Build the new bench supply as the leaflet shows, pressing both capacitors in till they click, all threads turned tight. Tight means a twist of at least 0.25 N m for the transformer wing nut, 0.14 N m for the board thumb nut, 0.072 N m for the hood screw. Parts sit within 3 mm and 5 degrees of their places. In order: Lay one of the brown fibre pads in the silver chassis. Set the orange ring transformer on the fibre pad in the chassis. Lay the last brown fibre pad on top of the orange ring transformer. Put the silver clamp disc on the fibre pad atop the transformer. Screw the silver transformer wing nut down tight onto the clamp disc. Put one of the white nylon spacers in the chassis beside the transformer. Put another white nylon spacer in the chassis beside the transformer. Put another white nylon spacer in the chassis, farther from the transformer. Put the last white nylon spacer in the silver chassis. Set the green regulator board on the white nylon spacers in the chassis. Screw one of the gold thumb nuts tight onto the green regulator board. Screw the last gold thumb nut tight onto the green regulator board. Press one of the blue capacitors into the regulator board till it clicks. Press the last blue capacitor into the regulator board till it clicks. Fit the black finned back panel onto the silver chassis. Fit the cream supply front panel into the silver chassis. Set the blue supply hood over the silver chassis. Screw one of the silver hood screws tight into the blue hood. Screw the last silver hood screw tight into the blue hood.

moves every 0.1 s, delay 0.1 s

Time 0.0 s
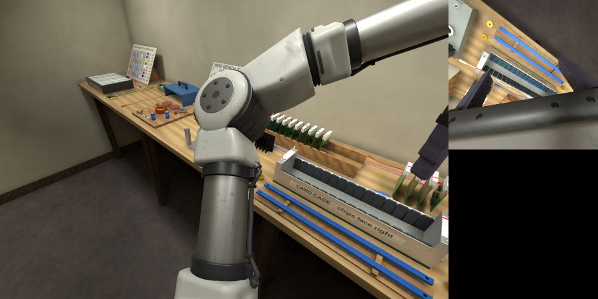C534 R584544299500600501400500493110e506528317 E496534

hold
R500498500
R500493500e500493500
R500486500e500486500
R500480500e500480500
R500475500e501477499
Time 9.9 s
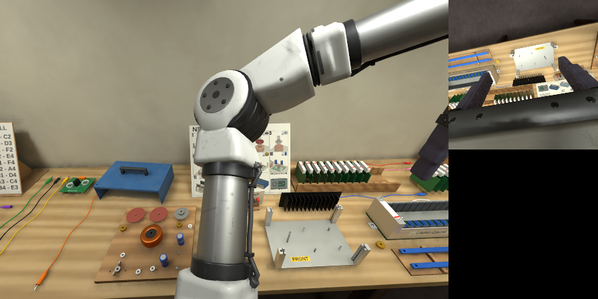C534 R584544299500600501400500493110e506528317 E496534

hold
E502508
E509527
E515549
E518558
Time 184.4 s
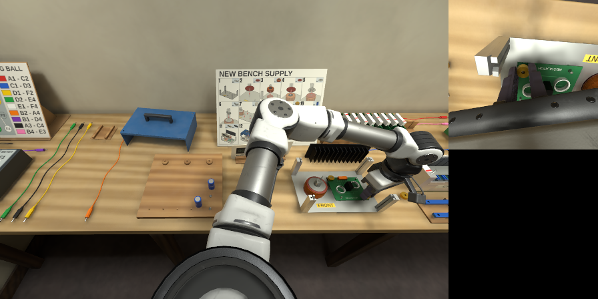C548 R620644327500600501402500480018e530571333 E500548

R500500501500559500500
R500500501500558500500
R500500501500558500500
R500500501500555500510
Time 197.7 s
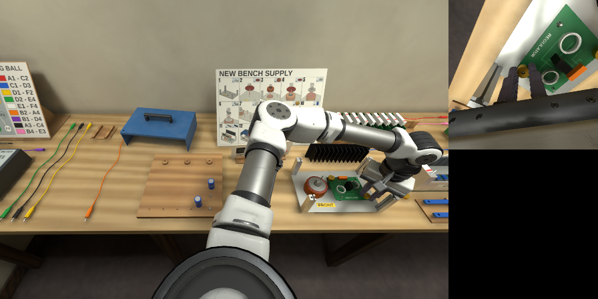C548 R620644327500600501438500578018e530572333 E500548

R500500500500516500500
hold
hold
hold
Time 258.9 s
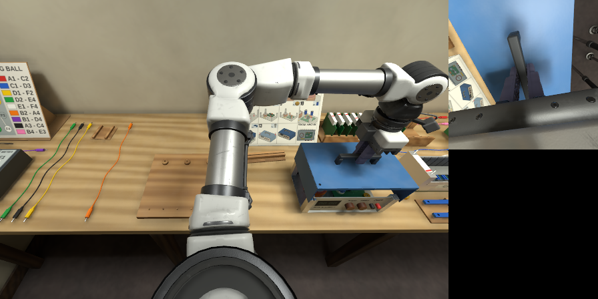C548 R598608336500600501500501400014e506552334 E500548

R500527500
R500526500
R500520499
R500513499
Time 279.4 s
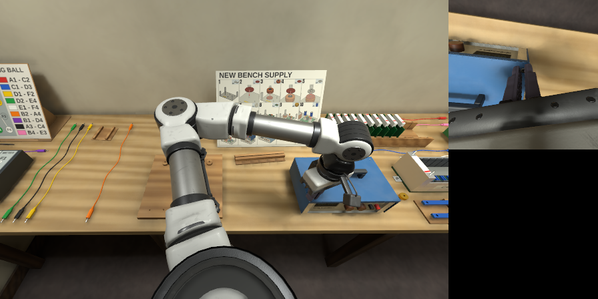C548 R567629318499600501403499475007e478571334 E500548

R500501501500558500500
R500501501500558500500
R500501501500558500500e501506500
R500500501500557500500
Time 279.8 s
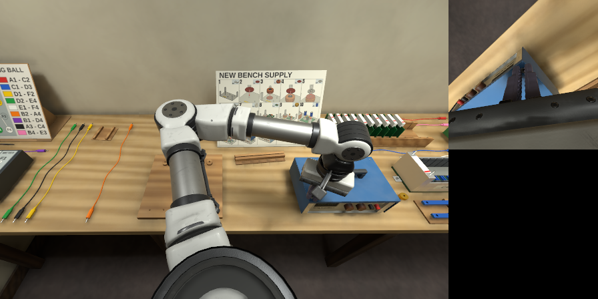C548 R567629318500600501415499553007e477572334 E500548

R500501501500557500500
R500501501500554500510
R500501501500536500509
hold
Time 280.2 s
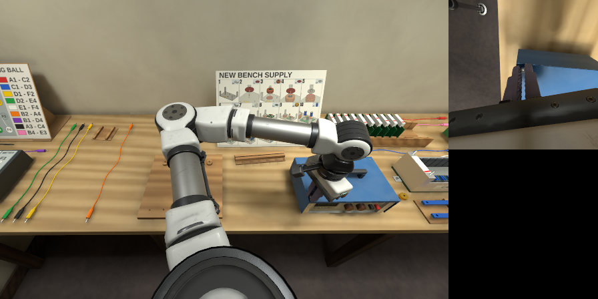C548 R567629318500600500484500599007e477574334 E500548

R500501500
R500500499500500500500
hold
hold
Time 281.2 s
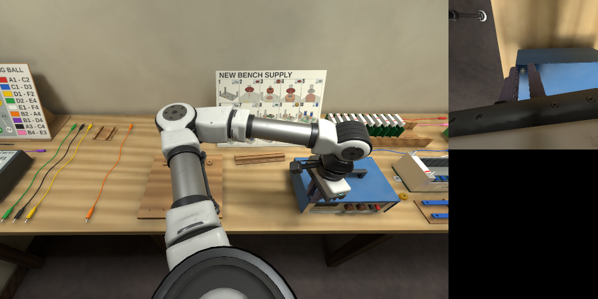C548 R567629318500600500472499596016e477574334 E500548

R500500500500443500500
R500500500500442500500
R500500500500442500500e501497500
R500500500500442500500
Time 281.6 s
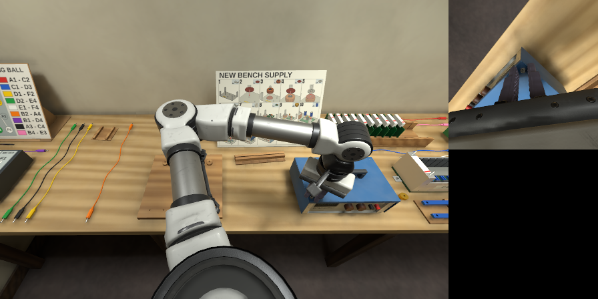C548 R567629318499600501407499537016e478572334 E500548

R500500500500442500500
R500500500500442500500e500497500
R500500500500442500500
R500500500500442500500
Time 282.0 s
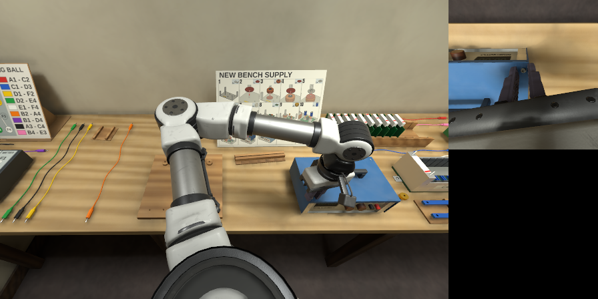C548 R567629318499600501405499468016e478571334 E500548

R500500500500442500500
R500500500501443500500
R500500500501443500500e499498500
R500500500501442500500
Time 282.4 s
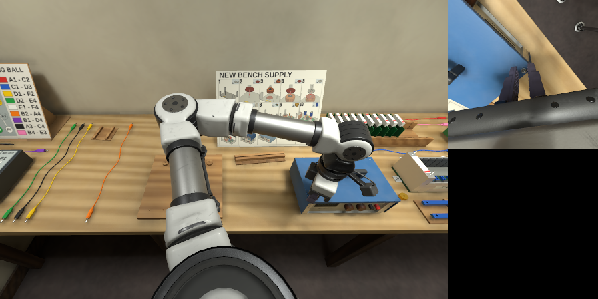C548 R567629318498600501457500410016e478568334 E500548

R500500500500442499500
R500500500500442499500
R500500500500442500500
R500500500500442500500
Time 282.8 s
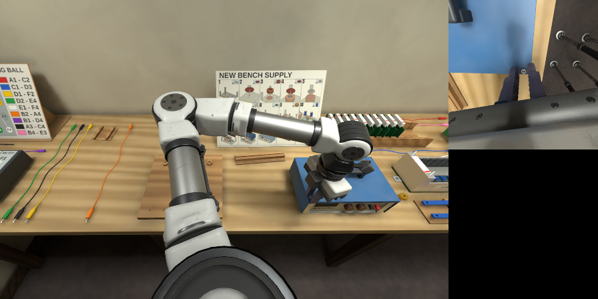C548 R567629318499600500535500406016e478567334 E500548

R500500500500442500500
R500500499500442500500
R500499500500443500500e500495499
R500499500501443500500
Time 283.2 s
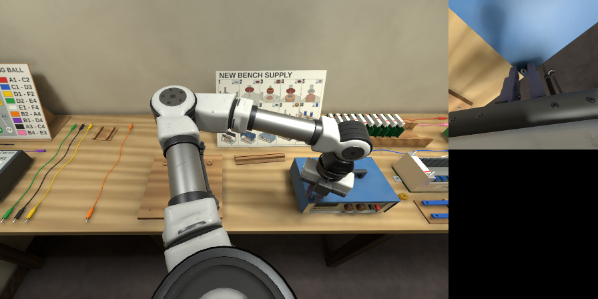C548 R567629318499600500592501460016e478563333 E500548

R500500500500442500500
R500500500500442500500
R500500500500442500500
R500500500500442500500e501491498
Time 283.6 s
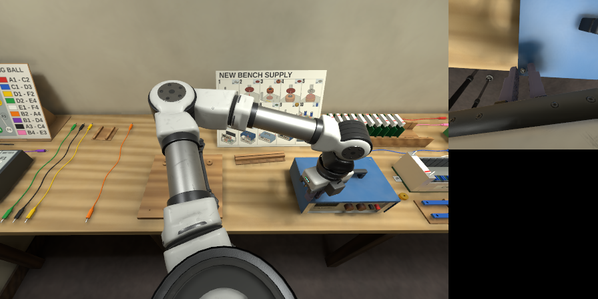C548 R567629318500600500592500538016e478560332 E500548

R500500500500446500500
R500500500500465500500
R500500500500485500500
hold
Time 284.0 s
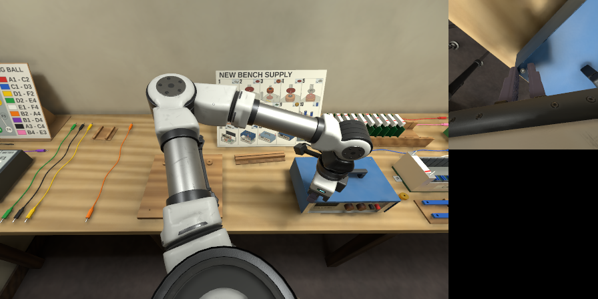C548 R567628318500600500554500584016e478556332 E500548

R500500500500500500484
hold
hold
hold
hold
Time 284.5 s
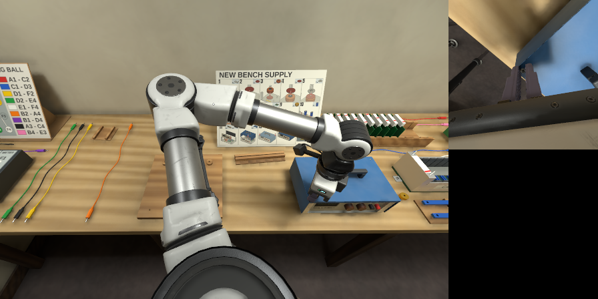C548 R567628318500600500553500585008e478556332 E500548

hold
R500500500500504500500
R500500500500522500500
R500500500500543500500
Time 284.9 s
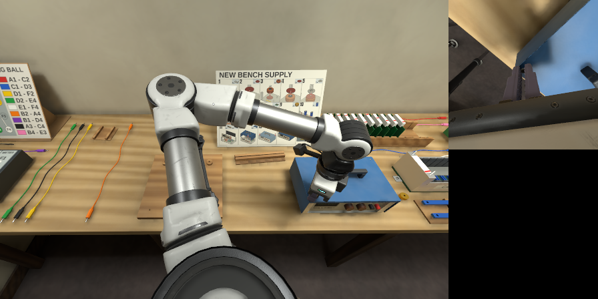C548 R567628318500600500554500584007e478556332 E500548

R500500500500555500500e499513503
R500500500500557500500
R500500500500558500500
R500500500500558500500
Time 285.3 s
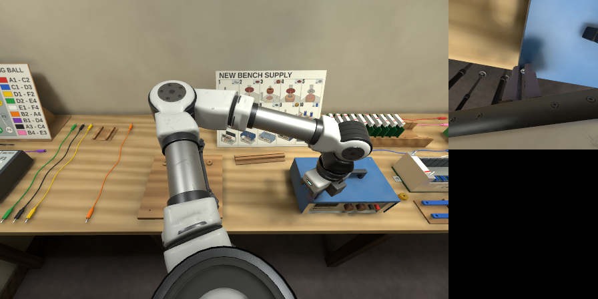C548 R567629318499600500595501532007e478561333 E500548

R500500500500558500500
R500500500500558500500
R500500500500558500500
R500500500500558500500e501510501
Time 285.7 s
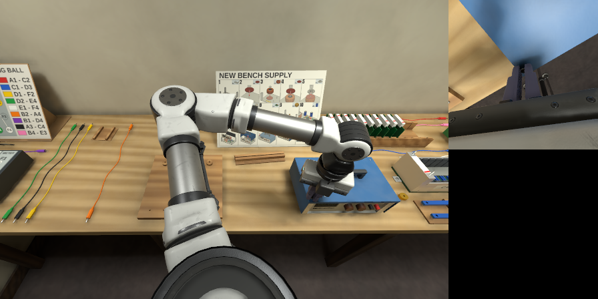C548 R567629318499600500589501454007e478563333 E500548

R500500500500558500500
R500500501499557500500
R500500501499557500500
R500500501500558500500
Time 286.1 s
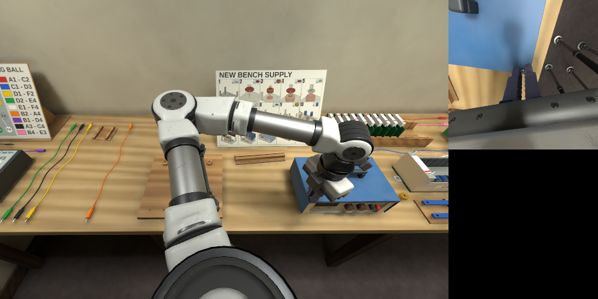C548 R567629318499600500528501404007e478566333 E500548

R500500501500558500500
R500500501500558500500
R500500501500558500500
R500500501500558500500
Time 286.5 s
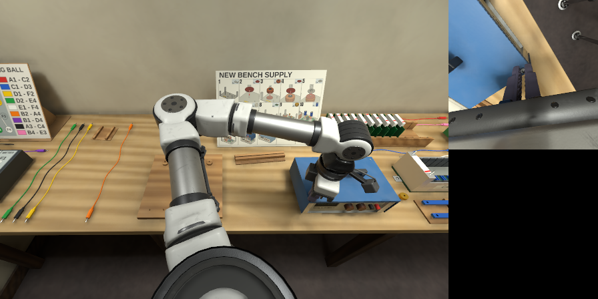C548 R567629318499600500451500413007e478568334 E500548

R500500501500558500500e499509501
R500500501500557500500
R500500501500557500500
R500500501500558500500
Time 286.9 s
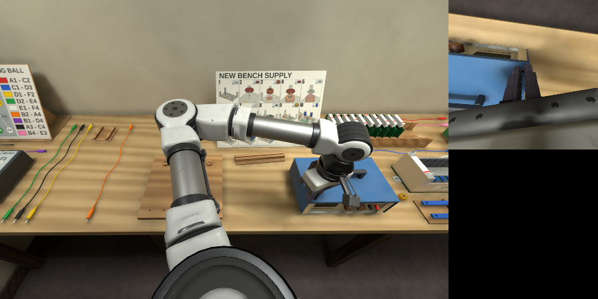C548 R567629318499600500403499475007e478572334 E500548

R500500501500558500500
R500500501500558500500
R500500501500558500500
R500501501500558500500e500506500
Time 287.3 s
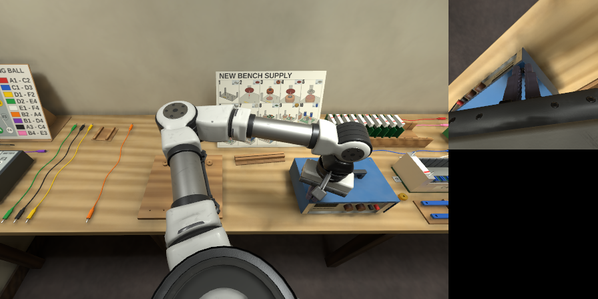C548 R567629318499600500415499552007e478573334 E500548

R500500501500558500500
R500500501500554500510
R500500501500535500509
hold
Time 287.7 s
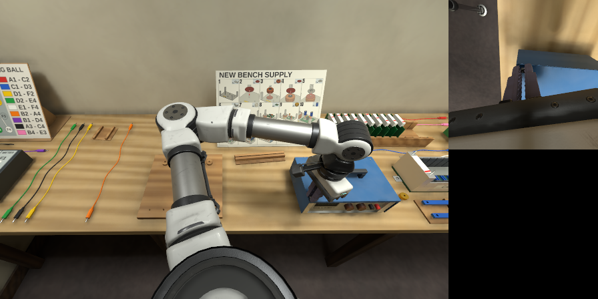C548 R567629318499600500485499599007e478574334 E500548

R500501500500503500500
hold
hold
hold
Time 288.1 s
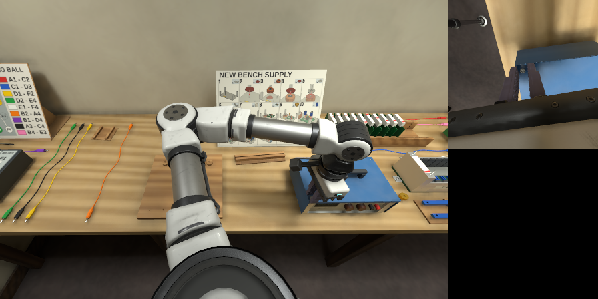C548 R567629318499600500491499600016e478574334 E500548

hold
hold
R500500500500477500500
R500500501500455500500
R500500501501443500500e500497500
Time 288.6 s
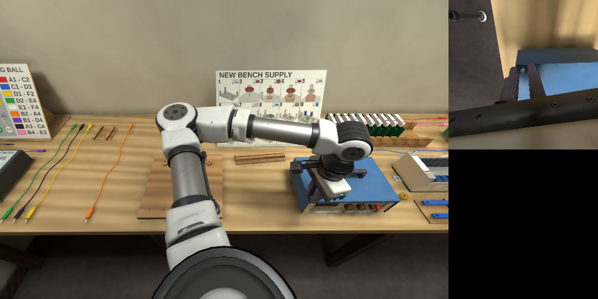C548 R567629318499600500462499593016e478573334 E500548

R500500500501442500500
R500500499500442500500
R500500500500442499500
R500500500500442500500e500497500
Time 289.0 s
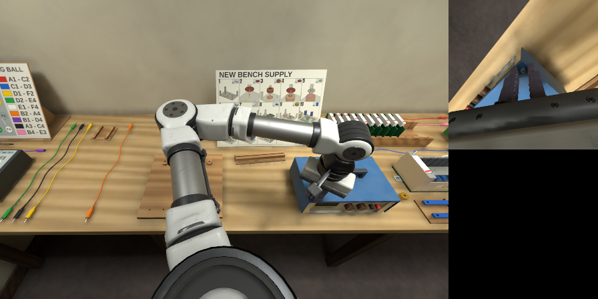C548 R567628318499600501411499546016e478572334 E500548

R500500500500442500500
R500500500500443500500
R500500500501443500500e500496500
R500500500500442500500
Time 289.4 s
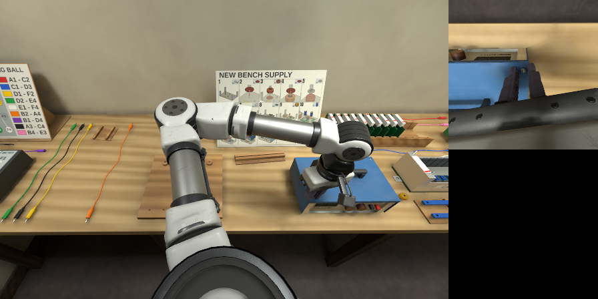C548 R567629318499600501405499469016e478571334 E500548

R500500500500442500500
R500500500500442500500
R500500500501442500500e499497500
R500500500501442500500
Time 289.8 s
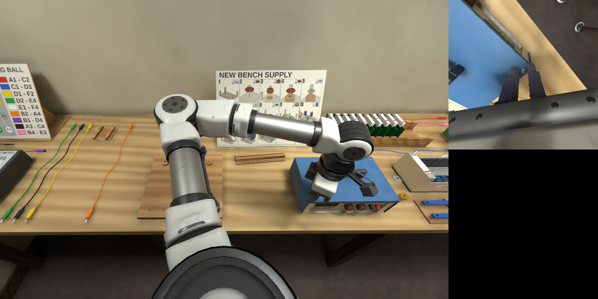C548 R567629318498600501466500406016e478568334 E500548

R500500500500442500500
R500500500500442500500
R500500500500442499500
R500500500501443500500
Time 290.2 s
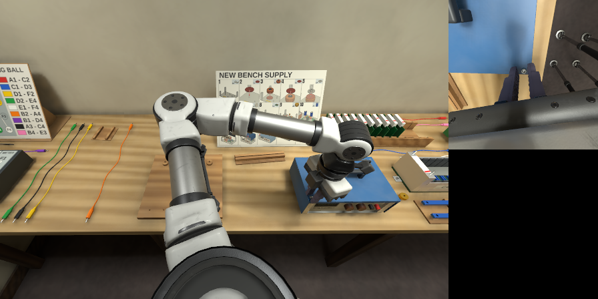C548 R567629318499600500544501410016e478566333 E500548

R500500500501443500500
R500500499500442500500e501494499
R500500500500442500500
R500500500500442500500
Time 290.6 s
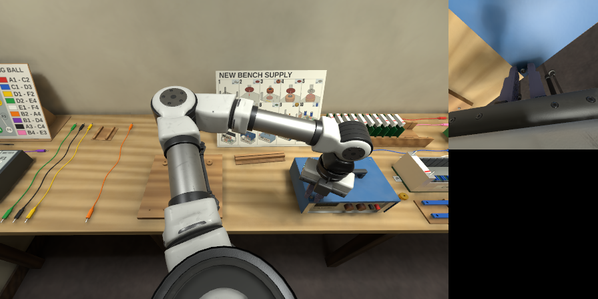C548 R567629318499600500592501460016e478564333 E500548

R501499500501442500500e501492499
R500500500500442500500
R500500500500442500500
R500500500500442500500
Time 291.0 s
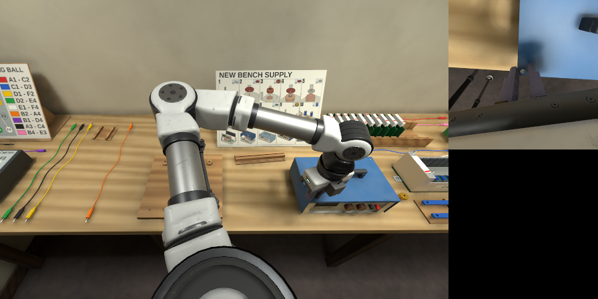C548 R567629318499600500592501539016e478561333 E500548

R500500499501446500500e500493499
R500500500501465500500
R500500500500485500500
hold
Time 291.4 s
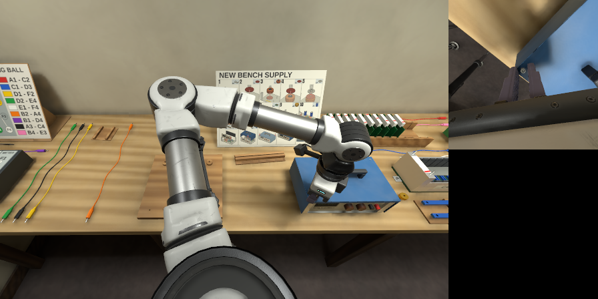C548 R567629318499600501553500585016e478558332 E500548

R500500500500500500484
hold
hold
hold
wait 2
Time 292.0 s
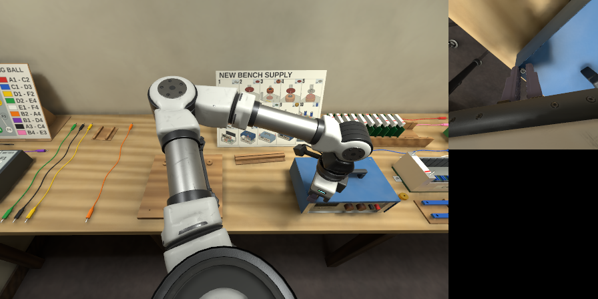C548 R567629318499600501553500585008e478558332 E500548

R500500500500504500500
R500500500500522500500
R500500500500543500500
R500500500499555500500
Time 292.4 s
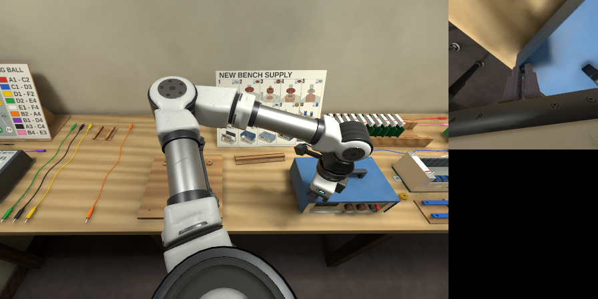C548 R567629318499600501568500573008e478559332 E500548

R500500500499558500500
R500500500500558500500
R500500500500558500500
R500500500500558500500
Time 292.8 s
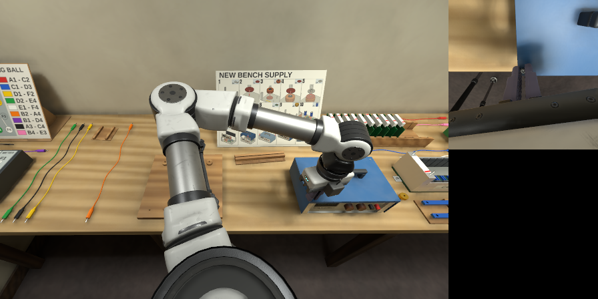C548 R567629318499600500599501512008e478561333 E500548

R500500500499558500500e499512502
R500500500499558500500
R500500500500557500500
R500500500500557500500
